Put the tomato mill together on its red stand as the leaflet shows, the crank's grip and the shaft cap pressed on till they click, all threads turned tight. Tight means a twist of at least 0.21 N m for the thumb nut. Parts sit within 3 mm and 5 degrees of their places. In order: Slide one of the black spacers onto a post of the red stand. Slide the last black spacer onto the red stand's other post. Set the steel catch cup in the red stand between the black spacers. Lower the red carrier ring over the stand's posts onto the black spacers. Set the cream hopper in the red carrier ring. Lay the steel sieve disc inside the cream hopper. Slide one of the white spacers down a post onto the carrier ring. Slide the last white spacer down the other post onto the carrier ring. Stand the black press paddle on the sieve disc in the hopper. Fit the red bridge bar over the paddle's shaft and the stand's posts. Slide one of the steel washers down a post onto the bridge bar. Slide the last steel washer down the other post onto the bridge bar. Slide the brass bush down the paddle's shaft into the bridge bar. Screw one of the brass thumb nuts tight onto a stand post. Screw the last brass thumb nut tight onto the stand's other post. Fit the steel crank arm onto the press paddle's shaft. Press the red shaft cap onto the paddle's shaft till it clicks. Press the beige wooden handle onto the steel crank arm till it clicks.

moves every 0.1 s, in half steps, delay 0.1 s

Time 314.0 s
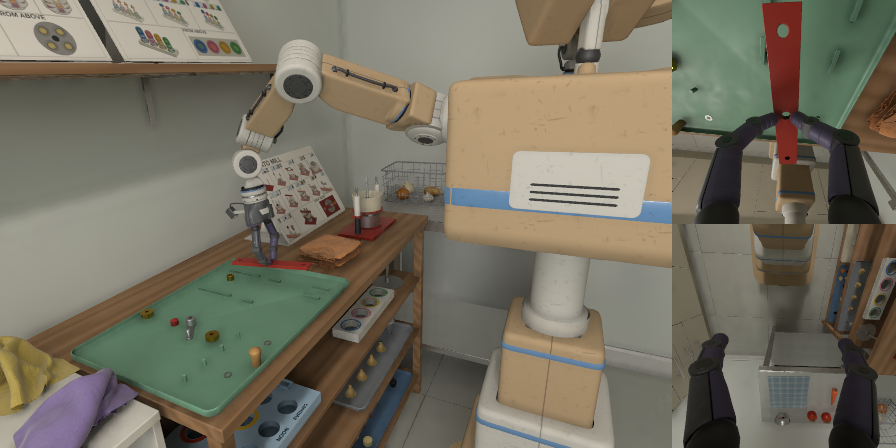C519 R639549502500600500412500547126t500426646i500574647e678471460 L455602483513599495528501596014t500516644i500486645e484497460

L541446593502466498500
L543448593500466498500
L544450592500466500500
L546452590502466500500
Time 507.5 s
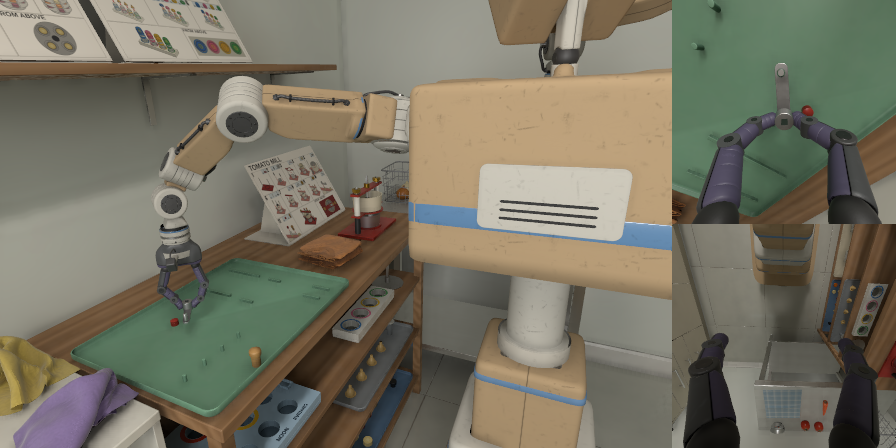C519 R618549481500600500412500547126t500426646i500574647e657471439 L411615453499600499402499478012t500515645i500486646e458512442

hold
hold
hold
L504496497
B505501500
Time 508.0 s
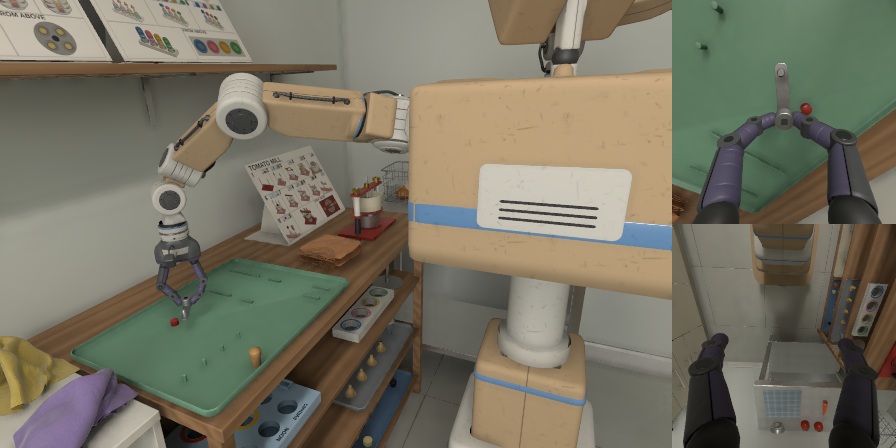C519 R618549481500600500412500547126t500426646i500574647e657471439 L411613453500600499402499478012t500515645i500486646e458511442

B515503500
B526505500
B535507500
B541509501
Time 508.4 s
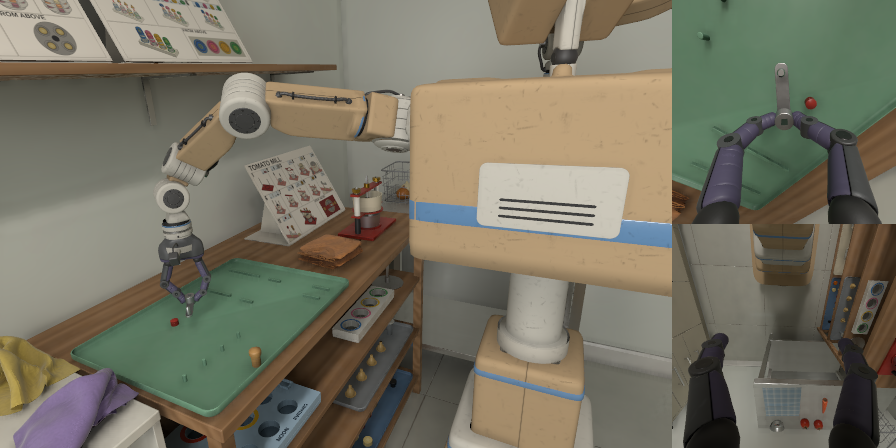C519 R619549485500600500412500547126t500426646i500574647e658472445 L412613458500600500402500478012t500515645i500486646e460511447

B546510501
B549510500
B547509500
B544509500
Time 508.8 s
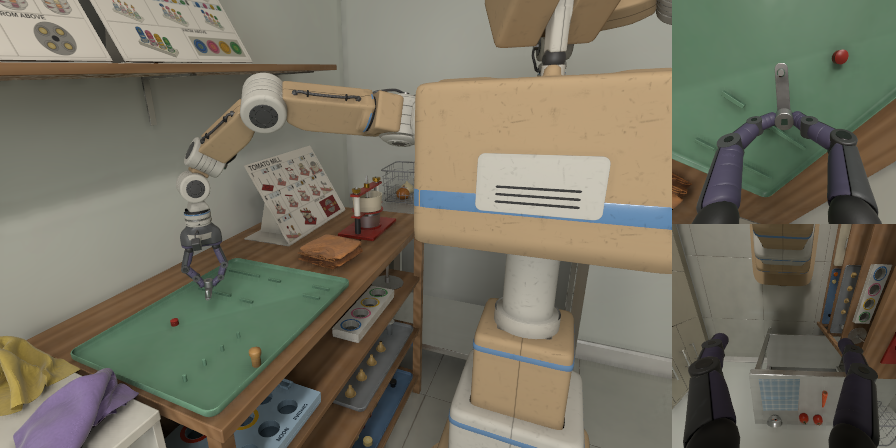C519 R625549505500600500412500547126t500426646i500574647e664471463 L418613477500600499402500478012t500515645i500486646e465511465

B538508500
B528506500
B518503500
hold
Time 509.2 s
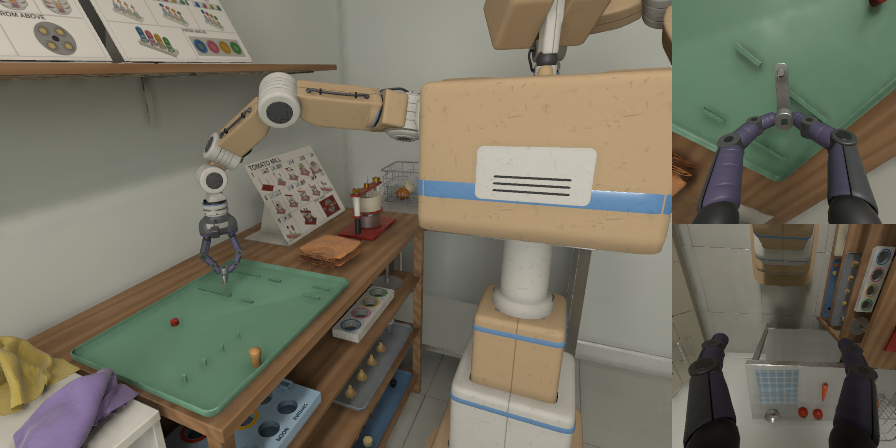C519 R630549521500600500412500547126t500426646i500574647e668471478 L422613493500600499402499478012t500515645i500486646e470511481

hold
hold
hold
hold
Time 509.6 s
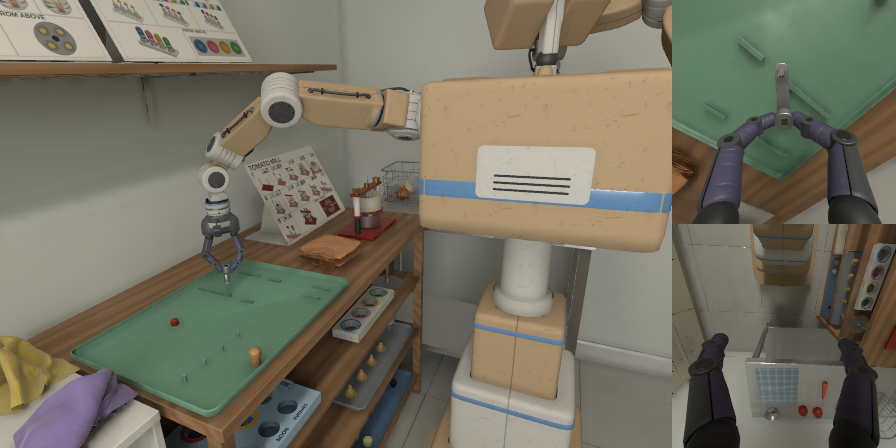C519 R630549522500600500412500547126t500426646i500574647e669471480 L423613494500600500402500478012t500515645i500486646e471511483

hold
hold
hold
L502494500
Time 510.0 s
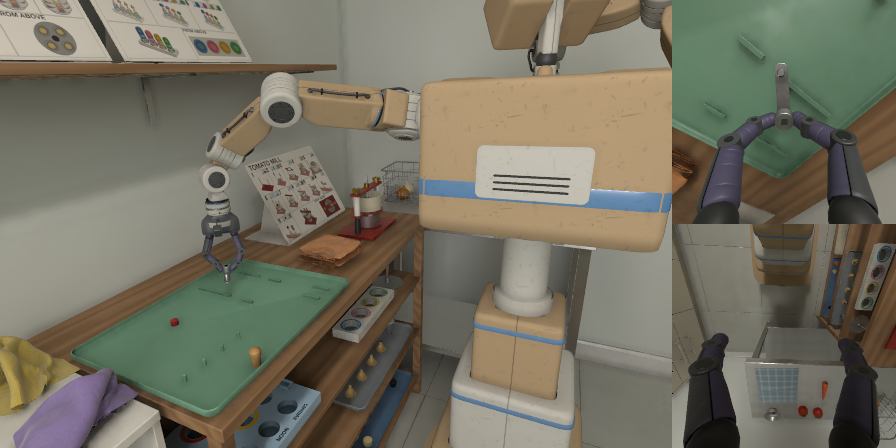C519 R630549522500600500412500547126t500426646i500574647e669471480 L423613494500600499402499478012t500515645i500486646e471511483

L504492501
L514488510
L523486521
L533484533500506500500
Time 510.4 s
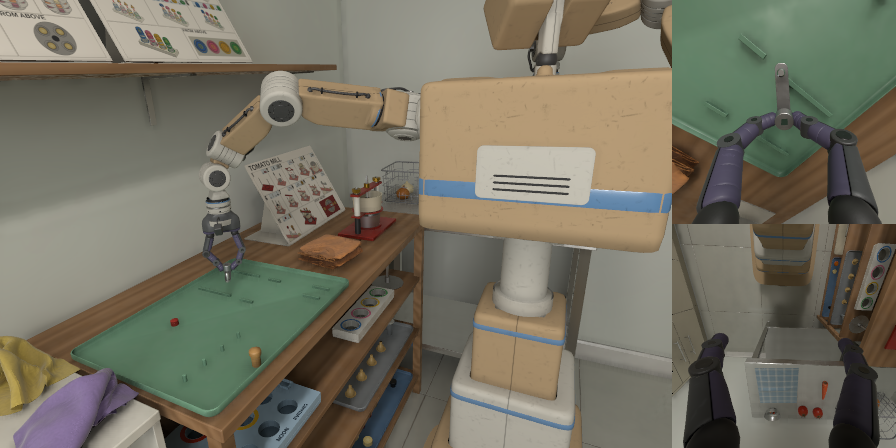C519 R630549522500600500412500547126t500426646i500574647e669471480 L424612495500600499402500478012t500515645i500486646e471510482

L543486546500512500500
L551486555500524500500
L553484559500538500500
L556482560500552498500
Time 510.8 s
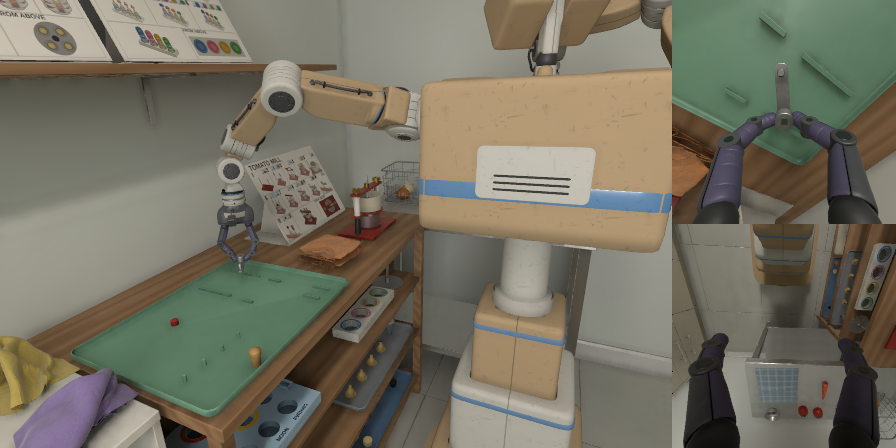C519 R630549522500600500412500547126t500426646i500574647e669471480 L432610505499600499401499487012t500515645i500486646e472504483

L553484557502558498500
L551484555502562498500
L549484553502564498500
L546484550500562498500
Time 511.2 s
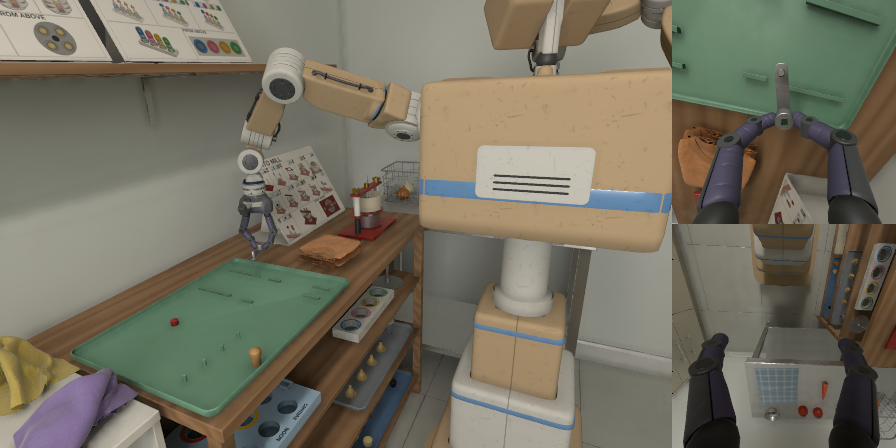C519 R630549522500600500412500547126t500426646i500574647e669471480 L443607517499600500404499527012t500515645i500486646e473498488

L544482548500560500500
L546480548502560500500e504488526
L545480546502560498500
L543480546500560498500
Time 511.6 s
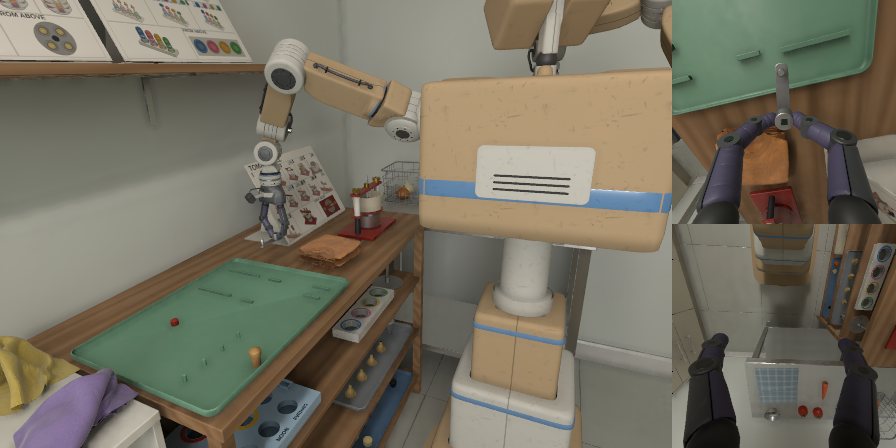C519 R630549522500600500412500547126t500426646i500574647e669471480 L453604528499600500425500566012t500515645i500486646e475493494

L541480546500558500500
L544480548500560500500
L543480546500560500500
L543478546502560498500
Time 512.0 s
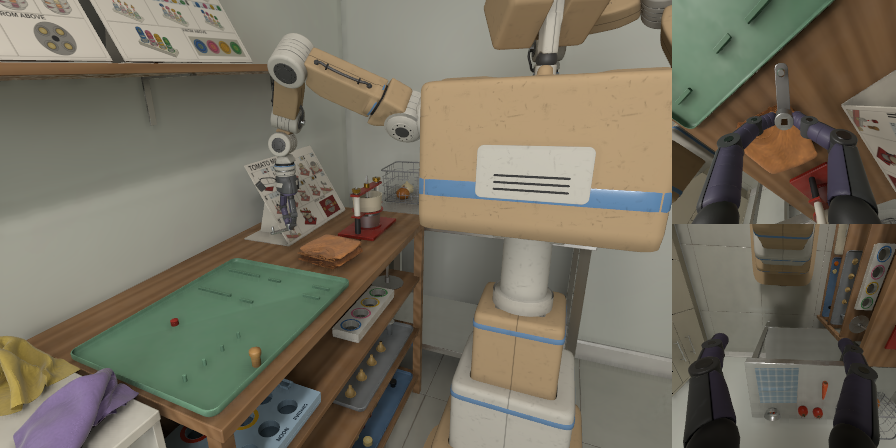C519 R630549522500600500412500547126t500426646i500574647e669471480 L462600539499600500461500592012t500515645i500486646e477490501

L544476548502560498500
L543476546500558500500
L543476544500558500500
L543474546500560500500
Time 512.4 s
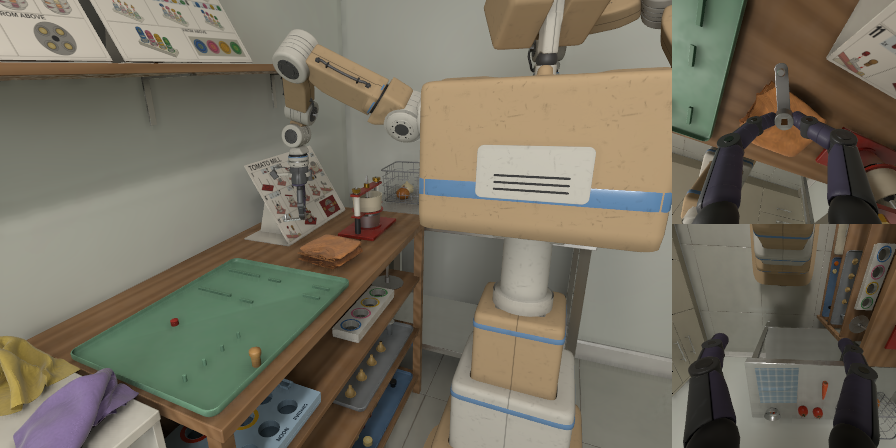C519 R630549522500600500412500547126t500426646i500574647e669471480 L471596549500600500505500600012t500515645i500486646e479488508

L543474546502560498500
L543474546502560498500e509502531
L543474544500560500500
L541472544500558500500
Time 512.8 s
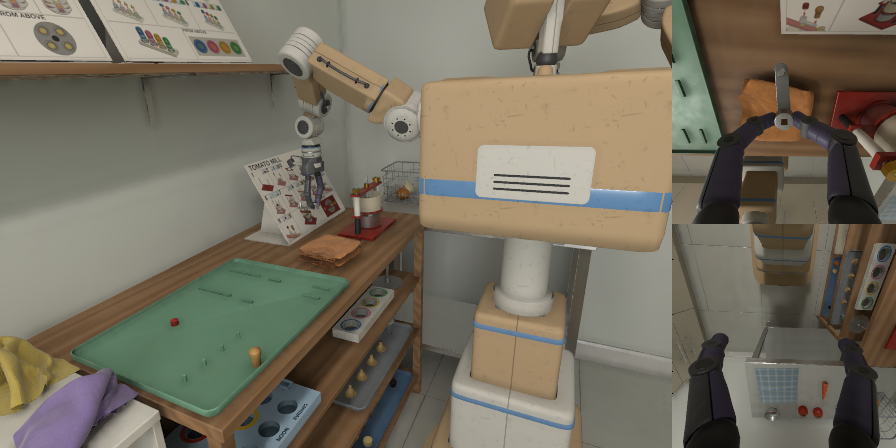C519 R630549522500600500412500547126t500426646i500574647e669471480 L480592559500600500547500588012t500515645i500486646e482486514

L543472546500560500500
L543472546500560498500
L543472546502560500500
L543470544502560500500
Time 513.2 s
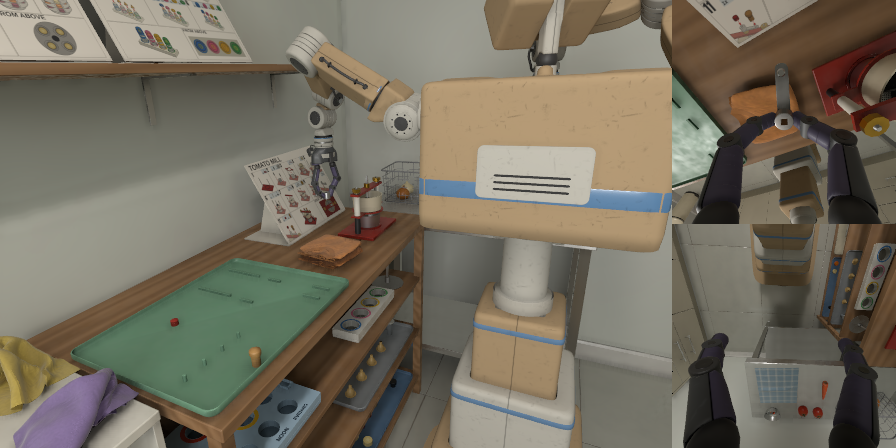C519 R630549522500600500412500547126t500426646i500574647e669471480 L489586569500600499580500560012t500515645i500486646e486485522

L541470544500560500500
L543470546500560498500
L543470546500560498500
L546468550502562500500
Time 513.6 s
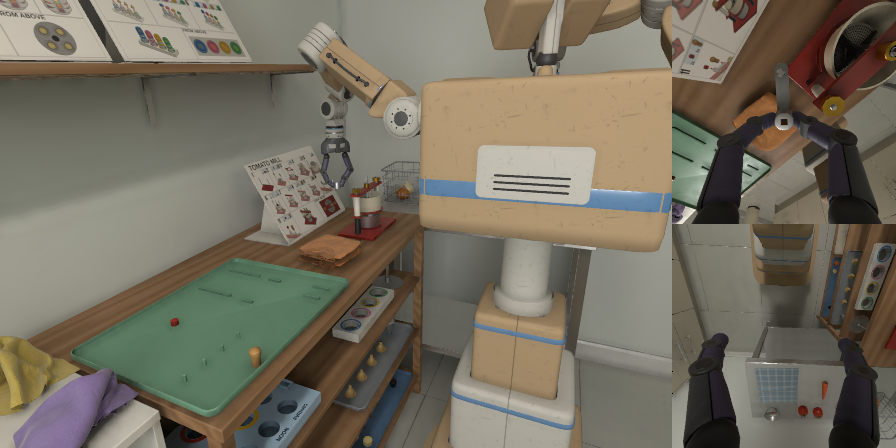C519 R630549522500600500412500547126t500426646i500574647e669471480 L498581579500600499598500520012t500515645i500486646e493482530

L548466551502558500500
L551466553502548500500
L551468555500540500500
L551474553500534498500
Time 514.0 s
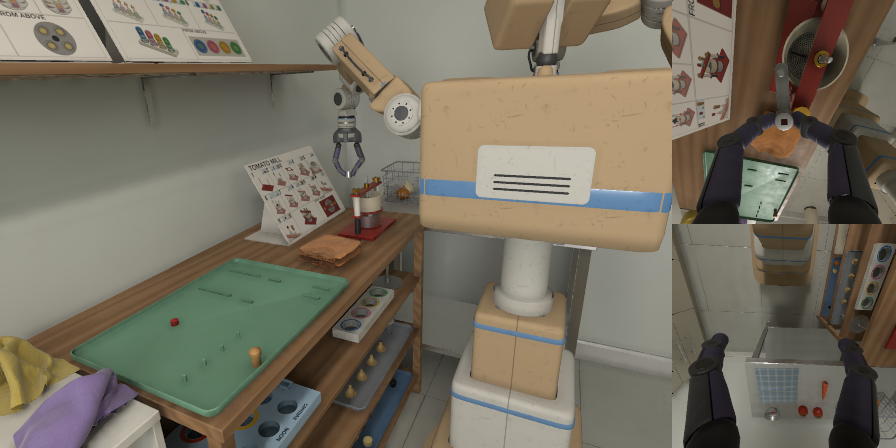C519 R630549522500600500412500547126t500426646i500574647e669471480 L508575591500600499598500478012t500515645i500486646e504478539

L543484546502530498500
L531498534502524500500
L519510517502516500500
L509510505502508500500
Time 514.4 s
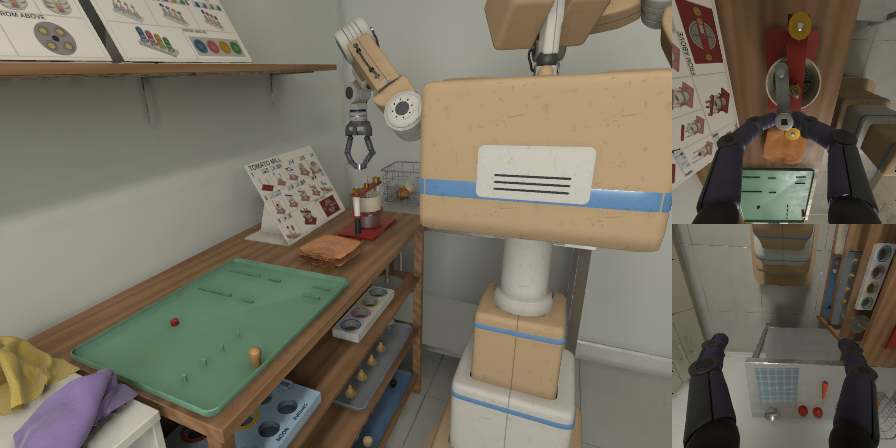C519 R630549522500600500412500547126t500426646i500574647e669471480 L517572601500600499590500457012t500515645i500486646e515479546

L502504500502504500500
L501500496
hold
hold
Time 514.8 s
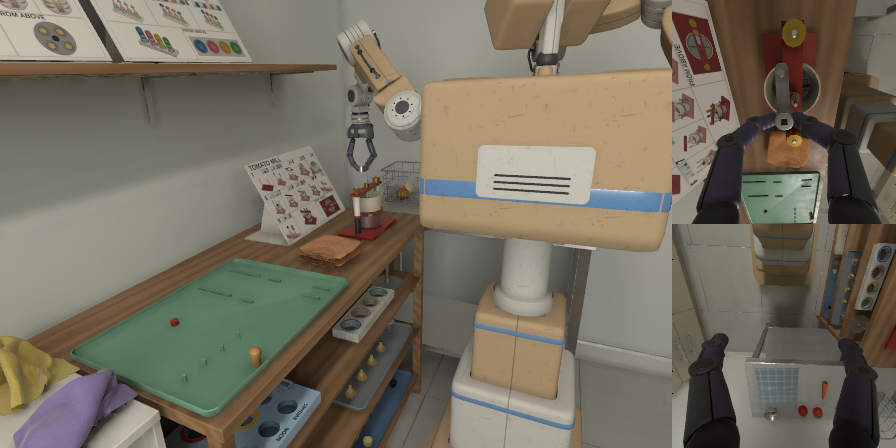C519 R630549522500600500412500547126t500426646i500574647e669471480 L518575602500600500588500453012t500515645i500486646e516480547

hold
hold
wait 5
L503496495502502500500
L507498495506502497500
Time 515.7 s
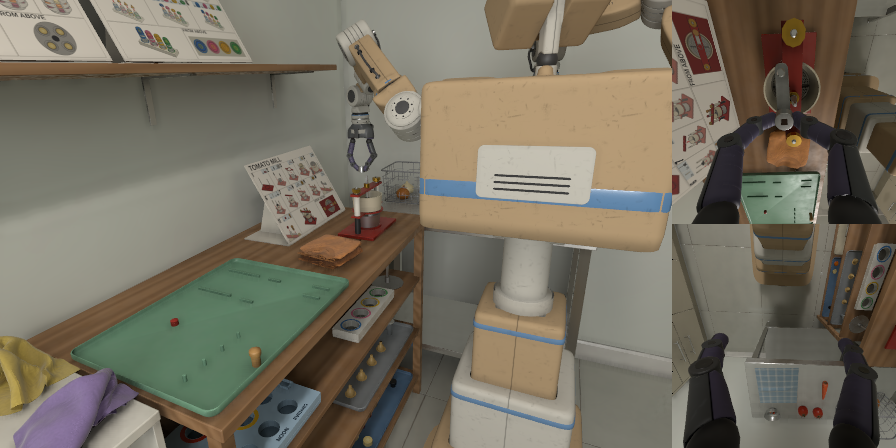C519 R630549522500600500412500547126t500426646i500574647e669471480 L518575602500600500588500453012t500515645i500486646e515480547

L511498494508504497500
L513500494508504497500
L513500494509504495500
L513504494507504495500
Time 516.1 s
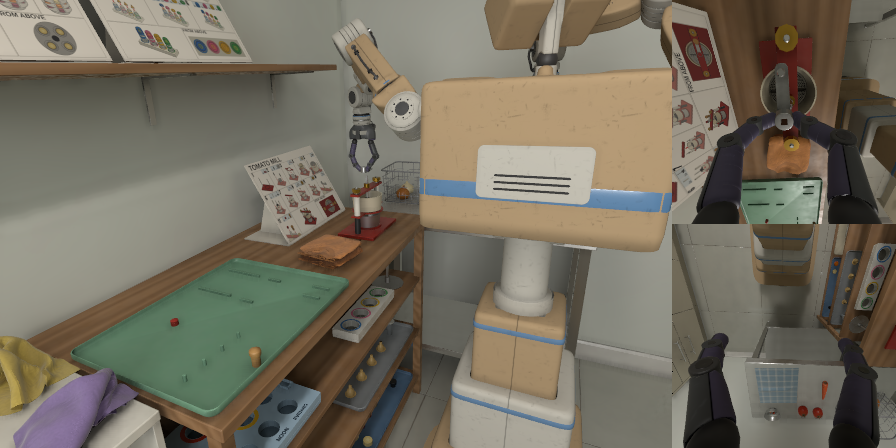C519 R630549522500600500412500547126t500426646i500574647e669471480 L521575602502600505587500451012t500515645i500486646e513479545

L509508495506502497500
L505510495504502499500
L504508497
L501508496
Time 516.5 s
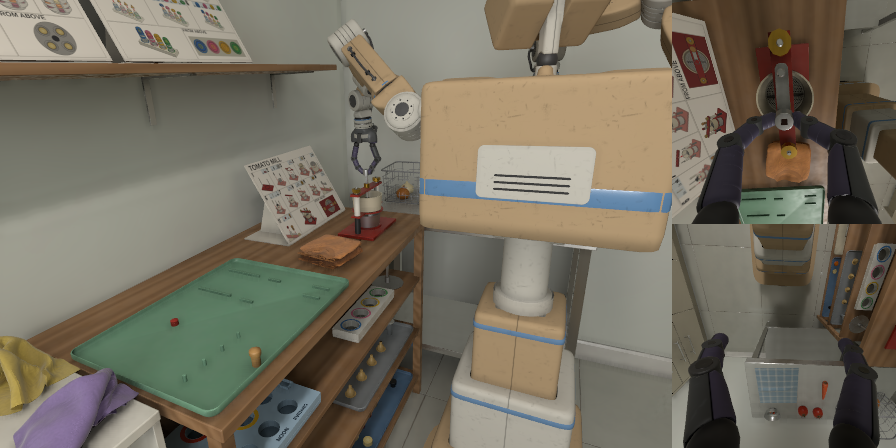C519 R630549522500600500412500547126t500426646i500574647e669471480 L522578602504600508586501449012t500515645i500486646e510480544

L501508496
L501508496
L502506498
L500504498
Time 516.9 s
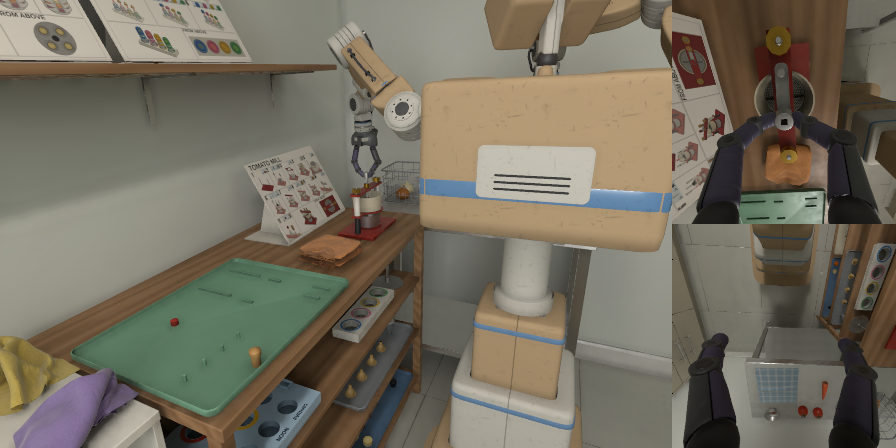C519 R630549522500600500412500547126t500426646i500574647e669471480 L522580601504600508586500449012t500515645i500486646e510481545

L499502496
L501500496
L501498496
hold
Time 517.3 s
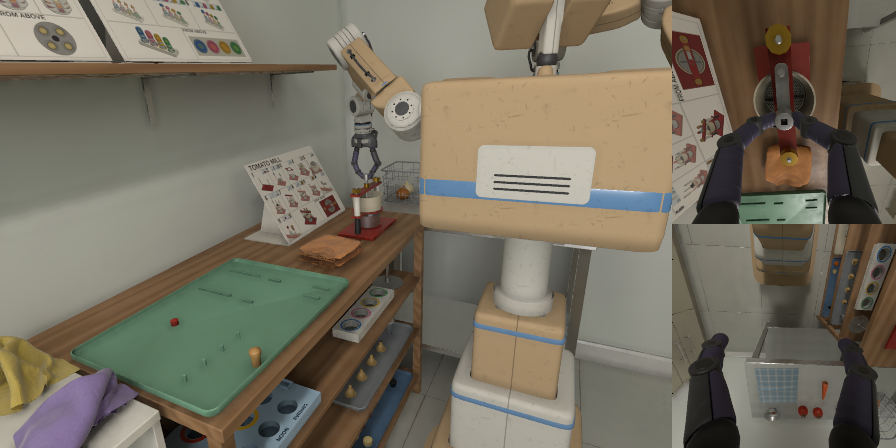C519 R630549522500600500412500547126t500426646i500574647e669471480 L522581601504600508586500449012t500515645i500486646e510482546

hold
L501504496500498500500
L501510496
L502514498500496500500
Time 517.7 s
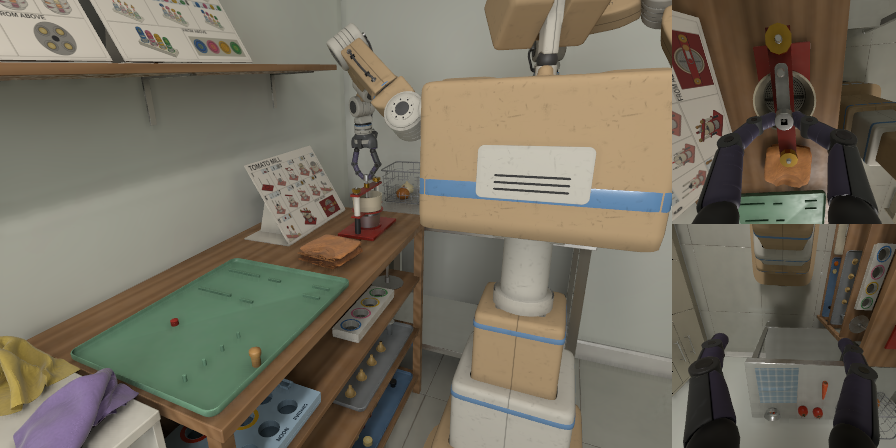C519 R630549522500600500412500547126t500426646i500574647e669471480 L522582601504600508586500450012t500515645i500486646e509482546

L500510498502494500500
L499504496
hold
L501498496500500500500
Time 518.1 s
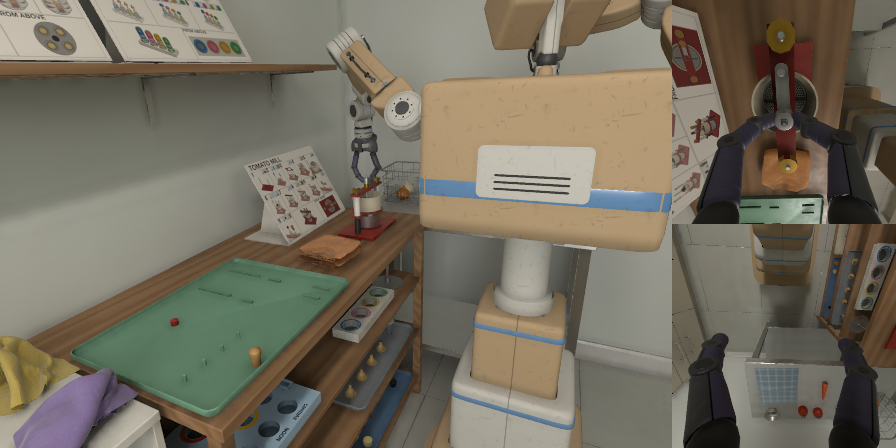C519 R630549522500600500412500547126t500426646i500574647e669471480 L522585601504600509588500452012t500515645i500486646e509483547

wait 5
Lt500488495i500518492
Lt500499500i500501500
Lt500502500i500498500
Lt500504500i500496500
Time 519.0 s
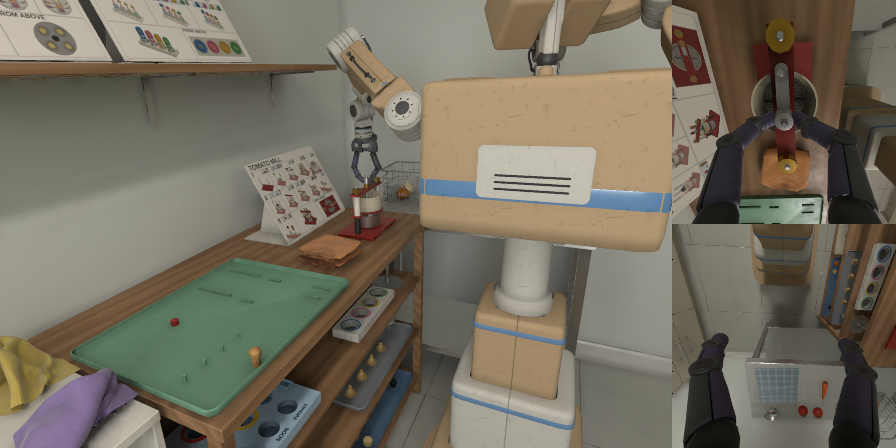C519 R630549522500600500412500547126t500426646i500574647e669471480 L522585601504600509588500452015t500516645i500485646e509484547

Lt500506500i500494500
Lt500506500i500494500
Lt500503500
hold
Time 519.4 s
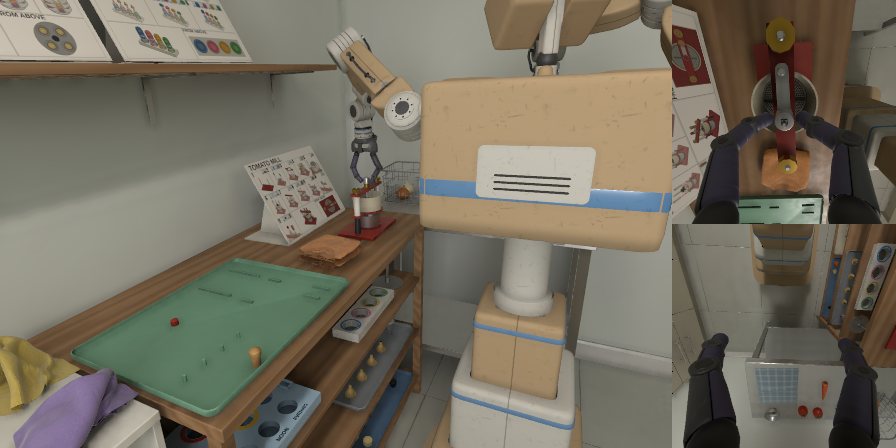C519 R630549522500600500412500547126t500426646i500574647e669471480 L522585601504600509588500452027t500523645i500479646e509484547

Lt500500501
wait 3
L502482498t500501500
L502466498
L501448496
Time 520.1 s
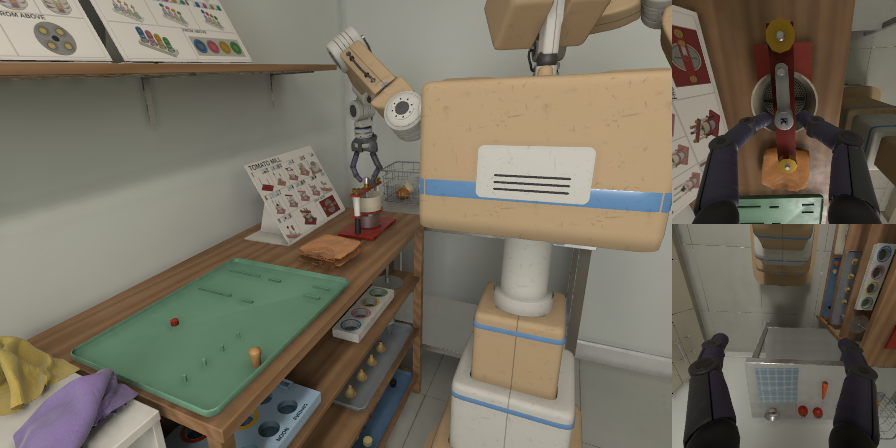C519 R630549522500600500412500547126t500426646i500574647e669471480 L522584602504600509588500452029t500523646i500477646e509483546

L499438496
L501444496
L501460496
L501480496
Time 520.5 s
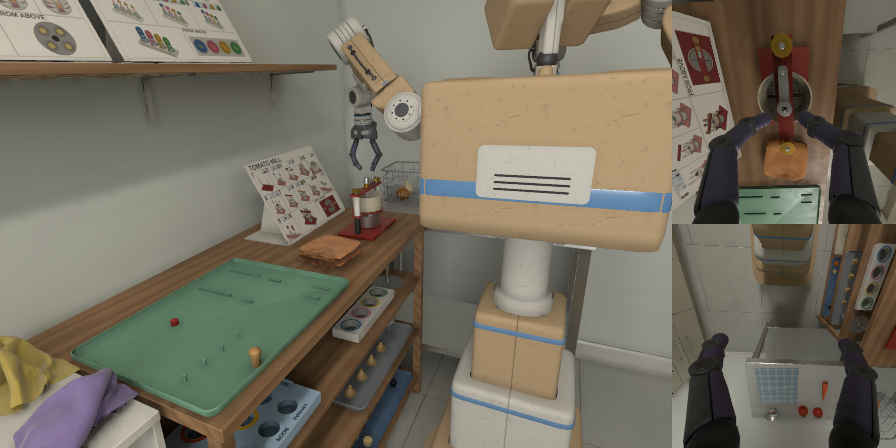C519 R630549522500600500412500547126t500426646i500574647e669471480 L522573601504599509588501452030t500524646i500477646e510478542

hold
L500496498
hold
L501496496
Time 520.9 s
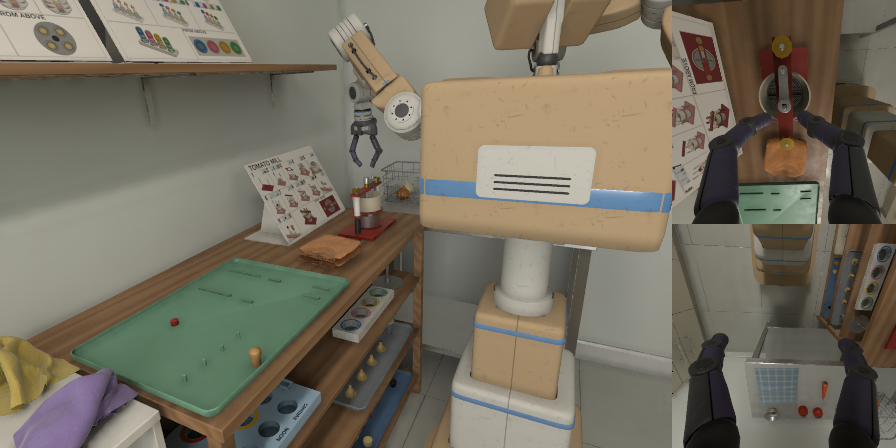C519 R630549522500600500412500547126t500426646i500574647e669471480 L522571602504600509588500452030t500524646i500477646e511477542

B499500500
B490500500
B476500500
B462501500
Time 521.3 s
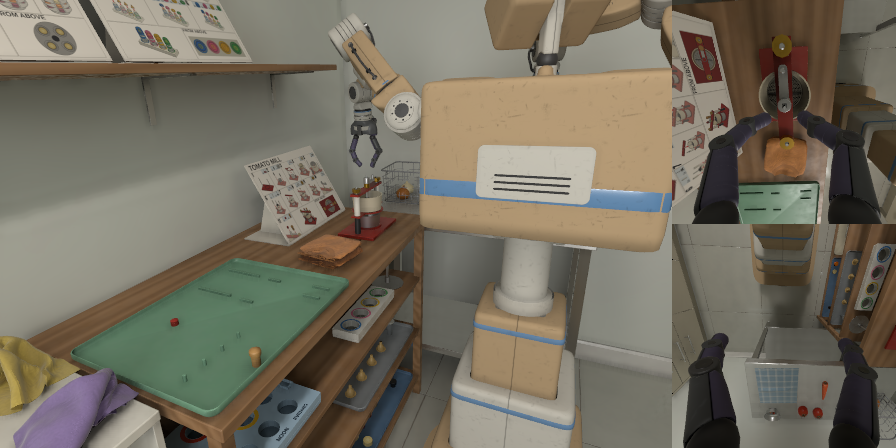C519 R630549522500600500412500547126t500426646i500574647e668471479 L522571601504600508588500452030t500524646i500477646e510477540

B456501500
B458500500
B471500500
hold
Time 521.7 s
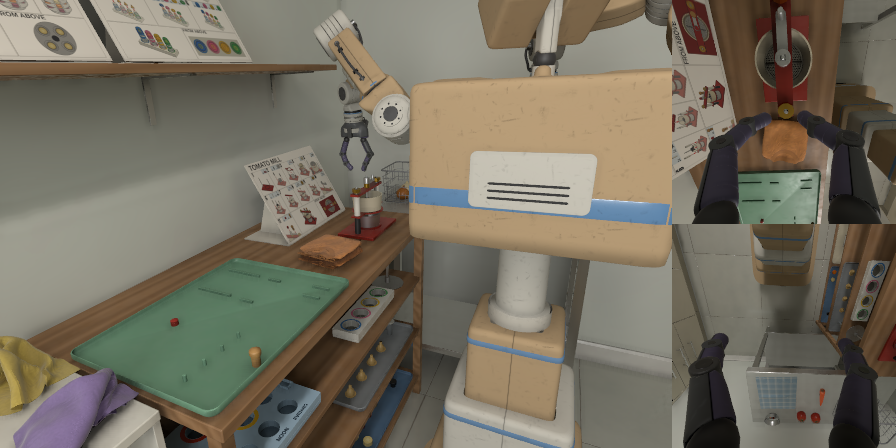C519 R621548505500600500412500547126t500426646i500574647e660471464 L513570584505599509588500452030t500524646i500477646e502476525

hold
hold
hold
hold
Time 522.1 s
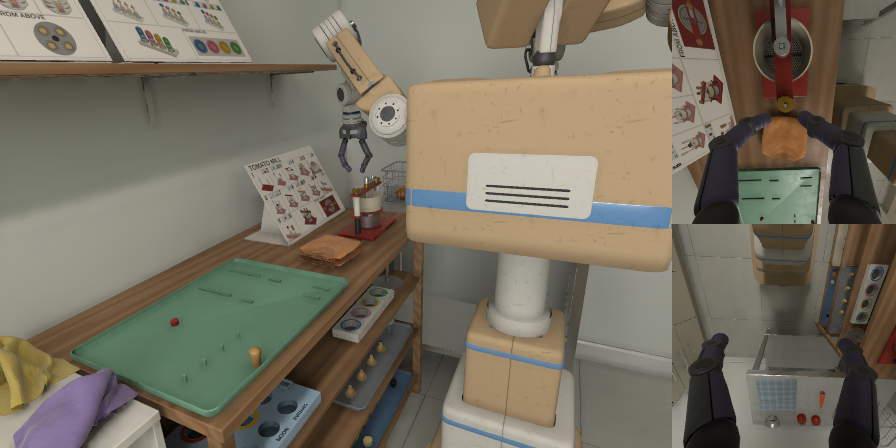C519 R621549505500600499412500547126t500426646i500574647e659472462 L513571584504600508588500452030t500524646i500477646e501477524

hold
hold
hold
R502498498 L499496496
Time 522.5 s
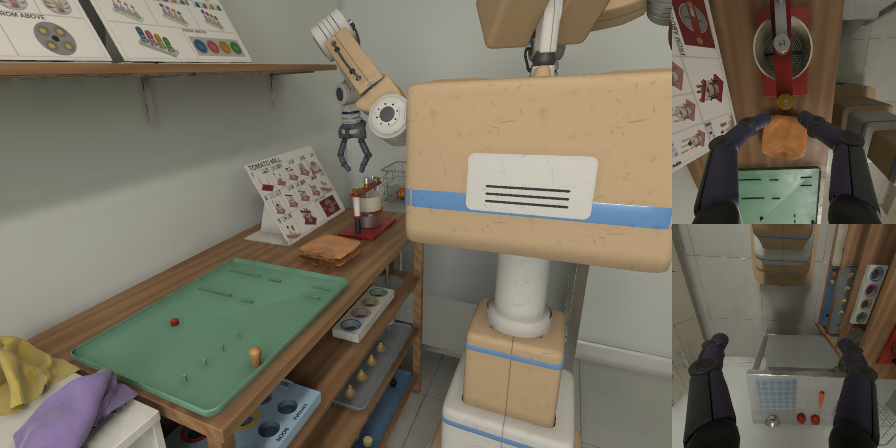C519 R620549503500600500412500547126t500426646i500574647e659471462 L512571583504600509588500452030t500524646i500477646e501477523

L495494493
L485496484
L474502478
L463512469500496500500
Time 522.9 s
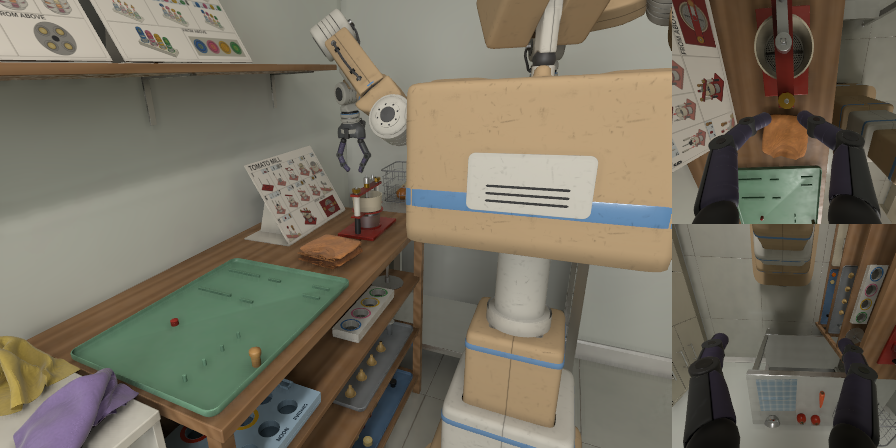C519 R620549504500600500412500547126t500426646i500574647e659471462 L511571582504600509588500452030t500524646i500477646e499476522

L452520461500490500500
L446526454498472500500
L442528450496456503500
L444526452496446503500
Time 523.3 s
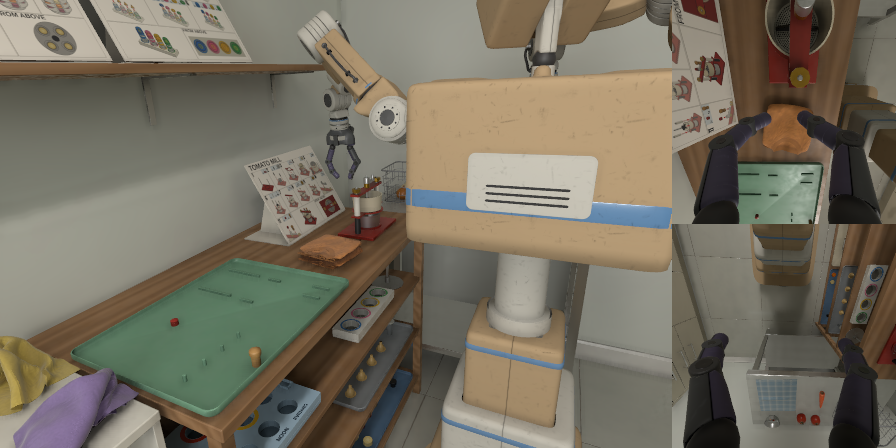C519 R620549504500600500412500547126t500426646i500574647e659471462 L501575575504600509592500461030t500524646i500477646e491478517

L450524453496442503500
L455522456496438501500
L457520460494434501500
L462518461494434501500
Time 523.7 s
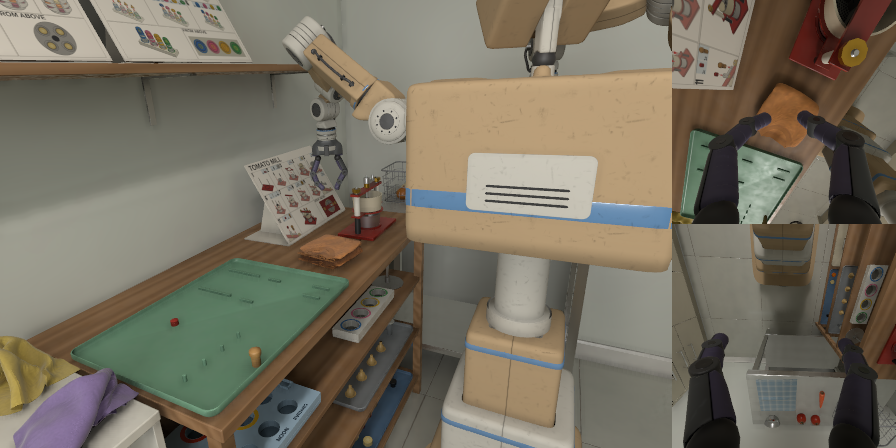C519 R620549504500600500412500547126t500426646i500574647e659471462 L490581566500600507600500501030t500524646i500477646e484481512

L464516463496438501500
L464516463496438499500
L464514463496438499500
L464514465496440499500
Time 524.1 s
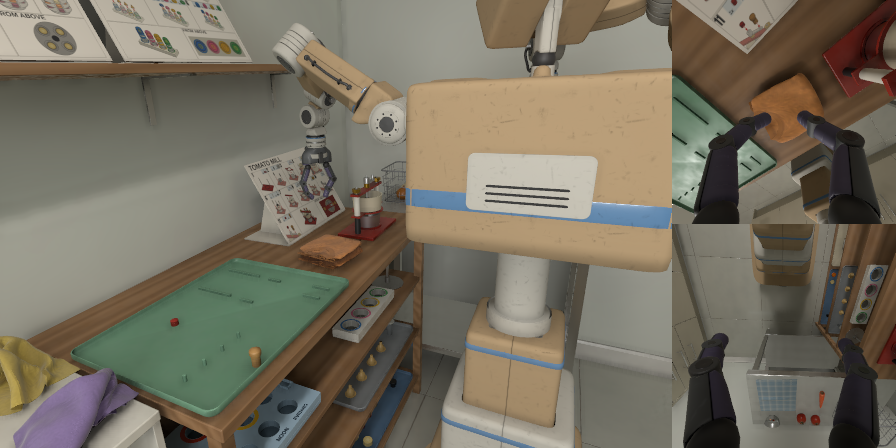C519 R620549504500600500412500547126t500426646i500574647e659471462 L481586558499600502588500547030t500524646i500477646e478485509

L464516463498438498500
L466516463498438498500
L466514463498438498500
L464512461497438496500
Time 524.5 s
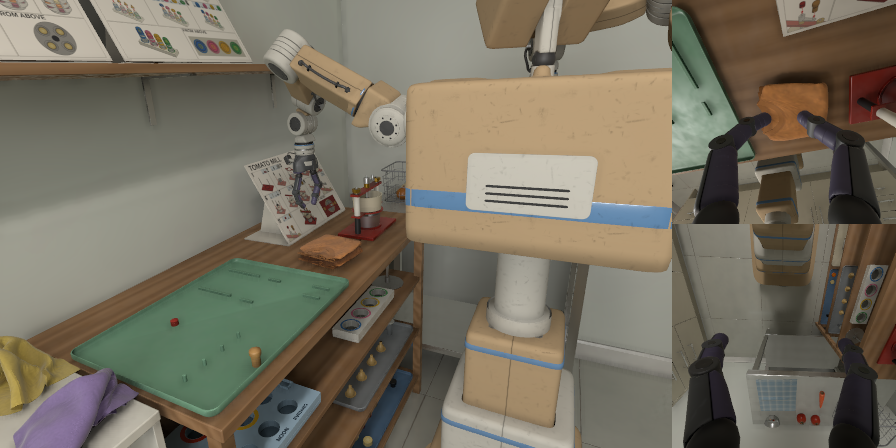C519 R620549504500600500412500547126t500426646i500574647e659471462 L474590551500600500559500581030t500524646i500477646e474488504

L466514461499440496500
L466514461499440496500
L466514461499438496500
L466512461499438496500
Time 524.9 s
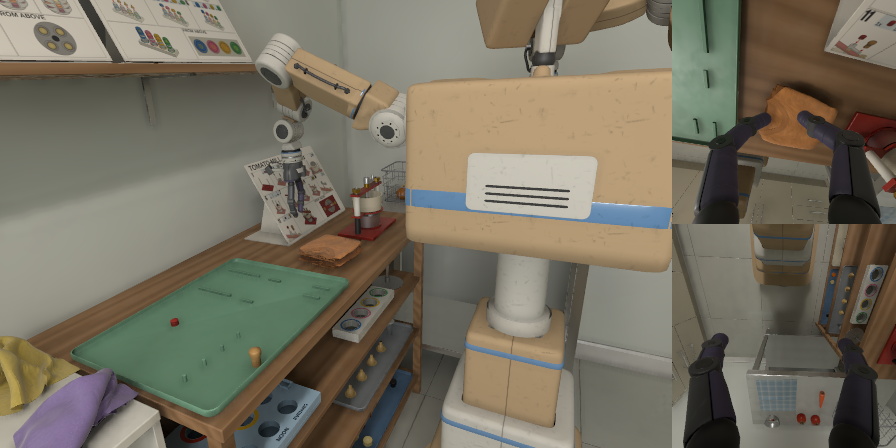C519 R620549504500600500412500547126t500426646i500574647e659471462 L466593544504600499517500599030t500524646i500477646e470491498

L465512459500438498500
L465512459500440498500
L465512459501438496500
L465512459503438495500
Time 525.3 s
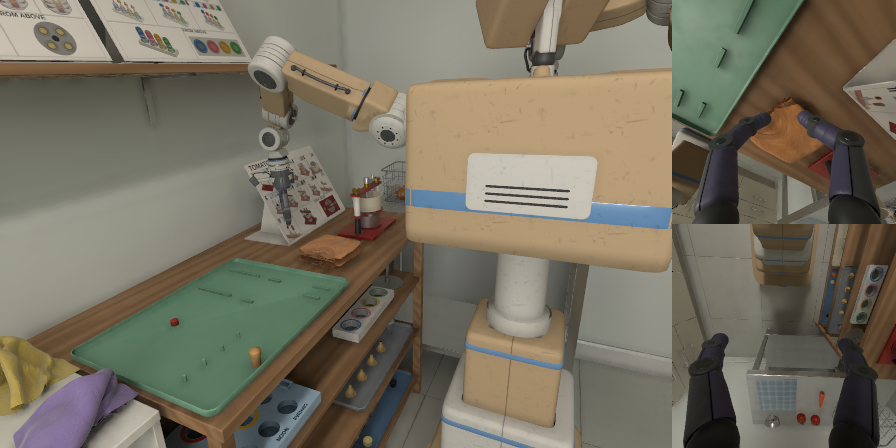C519 R620549504500600500412500547126t500426646i500574647e659471462 L459597536506600501472501596030t500524646i500477646e467493491

L467512458502440498500
L467512458502438498500
L467510458504438497500
L469510458504438497500
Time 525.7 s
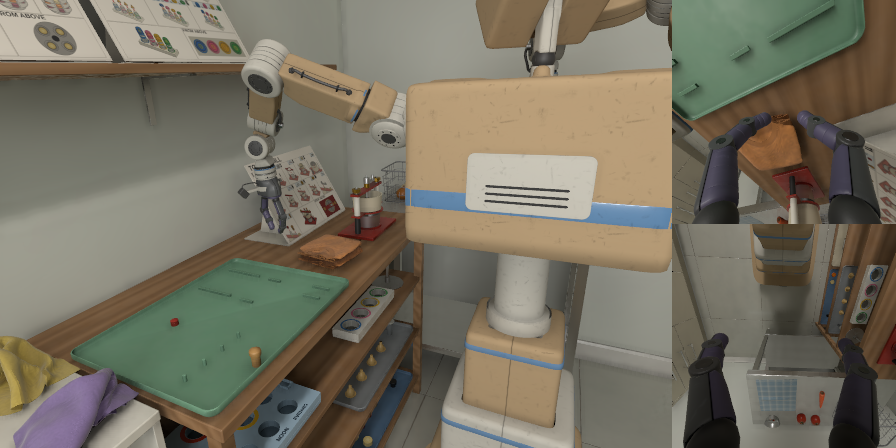C519 R620549504500600500412500547126t500426646i500574647e659471462 L451600528508600506432501574030t500524646i500477646e464495482

L469510456504438499500
L467510456504438499500
L469510456504438499500
L469510456504438499500e497522454
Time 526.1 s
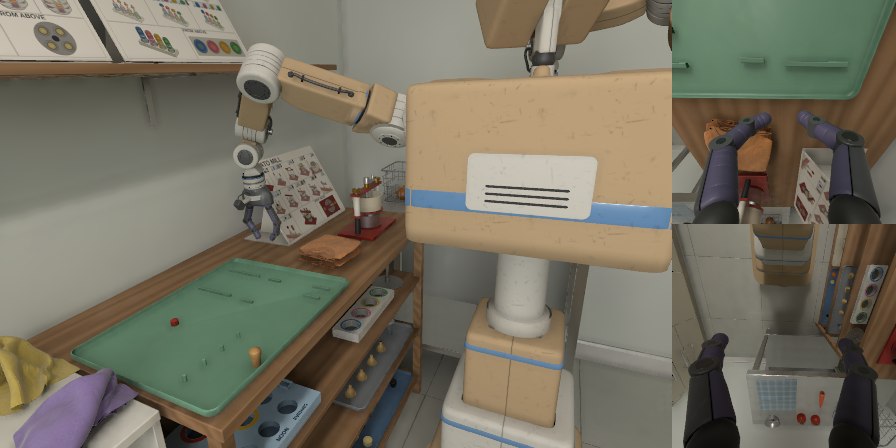C519 R620549503500600500412500547126t500426646i500574647e659471462 L444603520505599512407500537030t500524646i500477646e463497473

L471510456504438499500e497526454
L471508456504438499500
L469508456504440501500
L469508456505438503500
